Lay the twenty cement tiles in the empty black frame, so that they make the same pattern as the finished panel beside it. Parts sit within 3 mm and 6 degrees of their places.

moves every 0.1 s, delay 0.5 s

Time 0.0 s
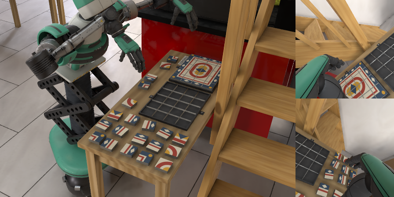C537 R484702579500600501582501443096t515488623i521606624m504606625r487607622l472604602e400682543 L544696659499600501418499557096t515512623i521394624m504394625r487393622l472396602e516693745

hold
R499496501e504503499 L499496501
R498487501e507504499 L498487501e502498495
R498478501499500499500e513505501 L498477501499500499500e505498489
R499475501e513501503 L498475501e505495488
R499476501e508495504 L500476501e501488492
R499481500e505493505 L500481501e499487494
R500482500e504493505 L500481500e499487494
R501482499e505493506 L501481499e499486493
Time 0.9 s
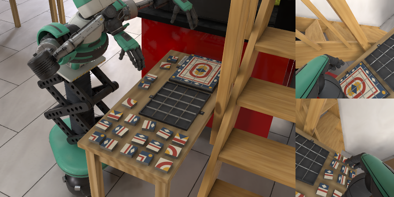C537 R484696579501600500582499443096t515488623i521606624m504606625r487607622l472604602e403684543 L544690660500600500418500557096t515512623i521394624m504394625r487393622l472396602e517692743

R501485499501500501500e507498506 L502485499e499490493
R502492499e506503506 L502492499501500501500e498495494
R502499499e505506504 L501499499e499500495
Re503505502 Le500502497
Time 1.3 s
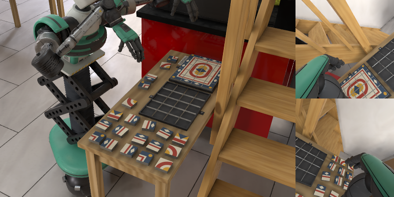C537 R484687579501600500582499443096t515488623i521606624m504606625r487607622l472604602e405681545 L543681660500600500418500557096t515512623i521394624m504394625r487393622l472396602e517687740

hold
hold
L500498500
B500500504
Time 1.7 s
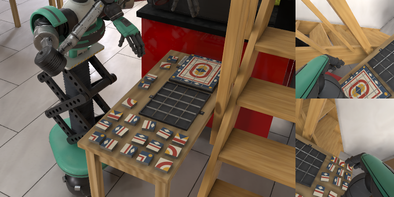C537 R484684579500600501582500443096t515488623i521606624m504606625r487607622l472604602e407681548 L544678660499600500418499557096t515512623i521394624m504394625r487393622l472396602e517684737

B500500514
B500499530
B500499546
B500499559
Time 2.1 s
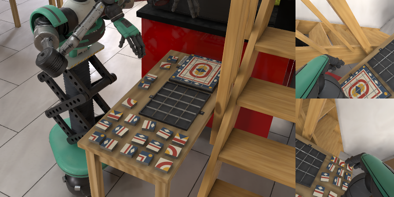C537 R484685579500600501582500443096t515488623i521606624m504606625r487607622l472604602e408682547 L544678659499600501418499557096t515512623i521394624m504394625r487393622l472396602e517685737

B499499568
B499498574
B500498576
B500498573
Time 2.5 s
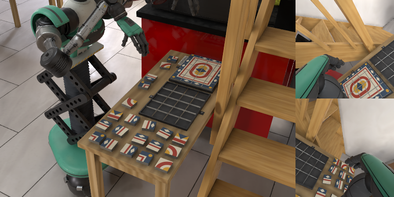C537 R491685584500600501586500450096t515488623i521606624m504606625r487607622l472604602e417682548 L544678669499600501414499550096t515512623i521394624m504394625r487393622l472396602e512685745

B500499566
B500499556
B500499544
B499499528
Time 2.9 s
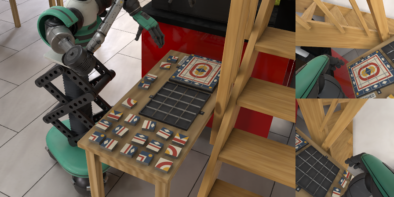C537 R508684606500600501596500471096t515488623i521606624m504606625r487607622l472604602e441682552 L540678701499600500404499529096t515512623i521394624m504394625r487393622l472396602e494685764

hold
hold
hold
hold
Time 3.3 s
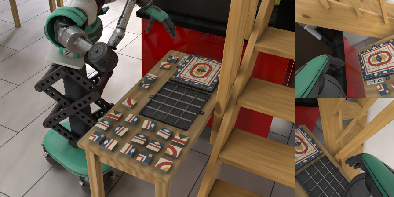C537 R516684621500600500599500485096t515488623i521606624m504606625r487607622l472604602e460682559 L535678720499600500401499515096t515512623i521394624m504394625r487393622l472396602e477685777

hold
hold
hold
hold
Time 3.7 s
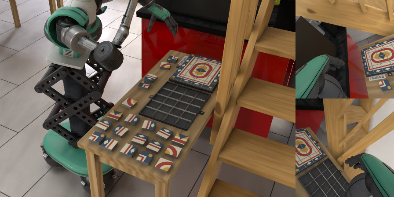C537 R516684622500600501599500486096t515488623i521606624m504606625r487607622l472604602e462682560 L534678721499600500401499514096t515512623i521394624m504394625r487393622l472396602e475685778

hold
Rr500498500
Ri501500500m501500500r500475500l501490505
Ri502500500m502500500r501445484l504460505
Ri502500500r502441459l507438483
Rr502462446l506448457
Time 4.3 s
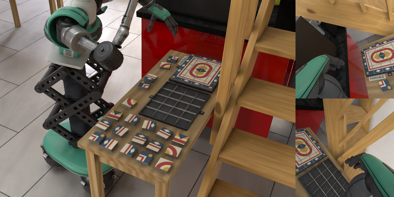C537 R516684622500600501599500486096t515488623i521606624m504606625r487606622l472604602e462682560 L534678721499600500401499514096t515512623i521394624m504394625r487393622l472396602e475685778

Rr502487462l503476456
Rl500498475
Rr500500496l500501491
R499501500t500503501i501494501m500497500l500500496
R498508502t500509501i501488501m500491500e496497497
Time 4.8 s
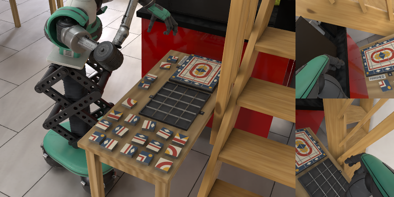C537 R516684622500600501599500486096t515488623i523605624m506606625r489545594l477550598e462682560 L534678721499600500401499514096t515512623i521394624m504394625r487393622l472396602e475685778

R495518504500501500500t500511501i500486501m500488500e491496492
R491534508500503500500t500511500i500488500m500488500e487497489
R487548511500504500500t500511500i500496500m500488500e488507490
R485557512500504500500t500505500i500496500m500495500e491517494
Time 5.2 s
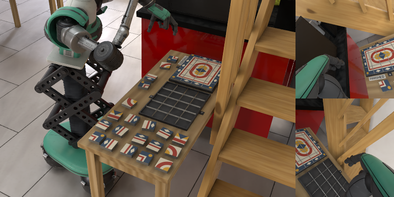C537 R516685622500600501599500486096t515488623i523604625m506606625r490540567l478539561e462682560 L534678721499600500401499514096t515512623i521394624m504394625r487393622l472396602e475685778

R484560513500504500500t500506500i500497500m501495500e494523497
R485560513500504500500t500507500r500500499
R485560514500504500500t501520499i499491500m500491499r500500497l501501498
R484560514500505500500t500505500i500497500m500497500r500501500l501500499
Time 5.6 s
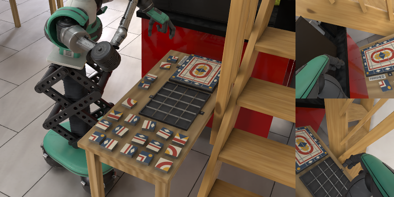C537 R514695624500600500599500483075t515501624i524589626m506593625r490540566l478539560e458682556 L534678721499600500401499514096t515512623i521394624m504394625r487393622l472396602e475685778

R484560514500504500500t500495500i500501500m500501500r500500501l501500500
R484560514500504500500l500500501e501526508
R485558513500504500500m500502500e501524509
R486551511500504500500t500498500
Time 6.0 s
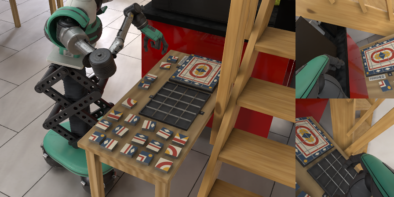C537 R507719629500600500598501478062t515509624i524586626m507586625r490540566l478539560e456692556 L534678721499600500401499514096t515512623i521394624m504394625r487393622l472396602e475685778

R489542509500503500500
R492529507500502500500
R495517504
R498507501
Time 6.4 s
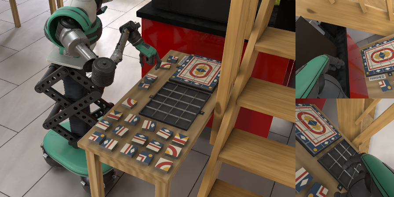C537 R501744635499600500596501472061t515509624i524585626m506585625r490540566l479539559e456703559 L534678721499600500401499514096t515512623i521394624m504394625r487393622l472396602e475685778

R499503500
R500500500
hold
hold
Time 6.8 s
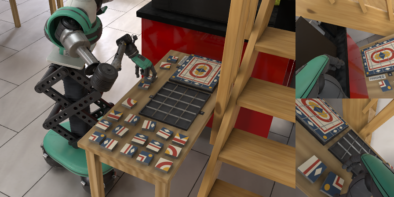C537 R496759638499600500595501468062t515508624i524585626m506585625r490540566l479539560e456710562 L534678721499600500401499514096t515512623i521394624m504394625r487393622l472396602e475685778

hold
R500499500
hold
R500499500
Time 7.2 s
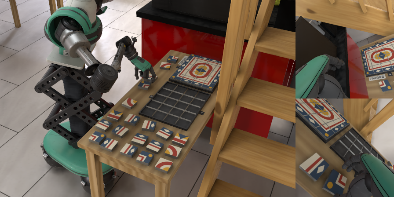C537 R496760639499600500595501468062t515508624i524585626m506585625r490540566l479539560e455710562 L534678721499600500401499514096t515512623i521394624m504394625r487393622l472396602e475685778

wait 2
R500501500
R500509500499501500500
R499518500
R499519500
R499515499t500503500i500498500m500497500e498502500
R500509499t500505500i500496500m500495500
R500504500t500505500i500496500m500495500
R500502500t500505500i500495500m500495500
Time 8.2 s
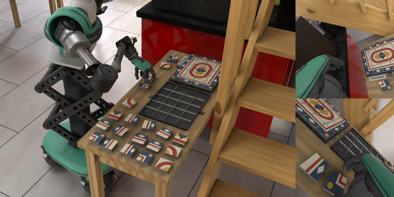C537 R496763639499600500595501467062t515508624i524585626m506585625r490540566l479539560e455712563 L534678721499600500401499514096t515512623i521394624m504394625r487393622l472396602e475685778

Rt500499500i500495500m499500500
R500499500t500515498i500494499m500494499r500500499l500500499
R499497500t502531494i499487498m500487497r500500497l501500497
R500491500t504543487i498482496m500481494
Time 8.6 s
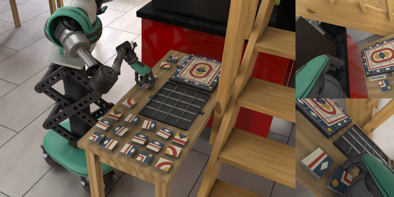C537 R496768638499600500595501467056t515511624i524582626m506582625r490540566l479539560e455713563 L534678721499600500401499514096t515512623i521394624m504394625r487393622l472396602e475685778

R501484500t504540488i498481496m499480494r500500497l501501497
R506480499500501500500i498479496m499479494r500500497l501501497
R514480499500502501500t503536490i499480497m499480495
R529483498500504501500t502530492i499483497m500484496r500500497l500500498
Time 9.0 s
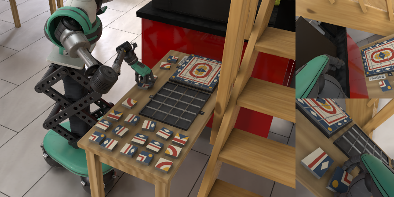C537 R496768639499600500595501467051t515514624i524580625m506580625r490540565l478539559e455713563 L534678721499600500401499514096t515512623i521394624m504394625r487393622l472396602e475685778

R542486497500505500500t502524495i499487498m500487497r500501497l500500498e515491508
R549492496500506499500t501518497i499490499m500490498l500500498e517492511
R551498495500507499500t501514498i499493499m500493499r500501497l500501498e516495514
R545504496500506500500t500511499i500494500m500494499e514499514
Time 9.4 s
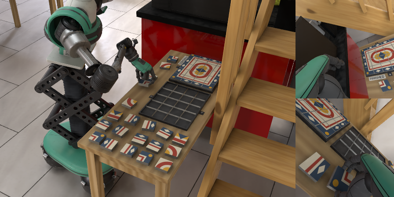C537 R498761638499600500594501466050t515515624i523580625m506580625r490540561l479540555e456711563 L534678721499600500401499514096t515512623i521394624m504394625r487393622l472396602e475685778

R538506497501505500500t501512499m500493499r500501498l500501499e511500513
R526507498500503499500t501518497i499491499m500490498r500502499
R516506498500502499500t502528494i499487498m499486497
R507504499500501499500t502532492i498485497m499485496
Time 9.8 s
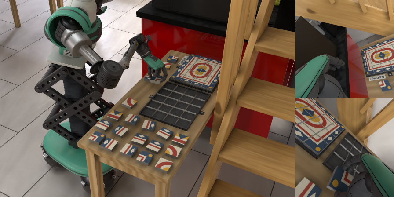C537 R517758637499600500591501458051t515514624i524580625m506580625r490541558l479540552e463708568 L534678721499600500401499514096t515512623i521394624m504394625r487393622l472396602e475685778

Rm499484496
Rt502530493m500485496
R499500500t502529494i499485498
Rt502526495i500487498m500486497
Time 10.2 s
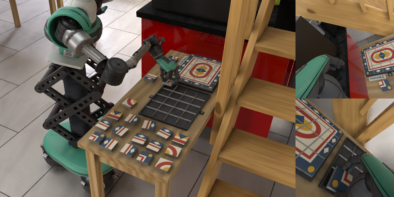C537 R530761636498600500589502454051t515514624i524579625m506579625r490543556l478541551e466708573 L534678721499600500401499514096t515512623i521394624m504394625r487393622l472396602e475685778

Rt501523496i500488499m500488498l500501499
Rt501520497i499490499m500490498
Rt501518497i499491499m499491498
Rt501517498i499492499
Rt501518497i499491499
